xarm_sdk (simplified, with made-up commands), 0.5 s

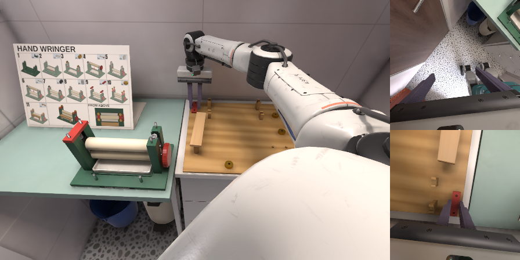R 559 -535 901, 0 0 -100, 79 61 0, 23. L 335 286 1176, 0 0 -100, 0 -100 0, 128. Base. Head -48 42. Camera 126 -62 1335, 50 -55 -67, -74 -67 0
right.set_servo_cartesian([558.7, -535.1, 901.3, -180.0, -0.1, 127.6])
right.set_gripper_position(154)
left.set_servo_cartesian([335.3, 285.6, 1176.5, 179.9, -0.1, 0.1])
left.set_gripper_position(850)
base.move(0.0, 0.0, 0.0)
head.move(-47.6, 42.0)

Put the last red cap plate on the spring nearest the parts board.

right.set_servo_cartesian([552.1, -519.3, 928.6, -180.0, -0.1, 127.6])
right.set_gripper_position(79)
